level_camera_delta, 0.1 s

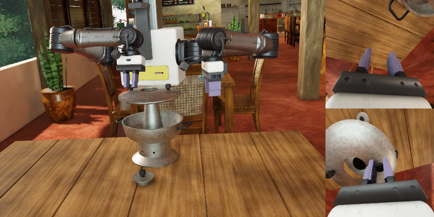R -134 239 1190, -8 95 -30, -97 0 25, 19. L 153 259 1093, 0 100 0, -10 0 99, 42. Base. Camera 526, -2 27 96, 100 7 0

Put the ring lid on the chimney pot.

R501524501500500499481 L500500500
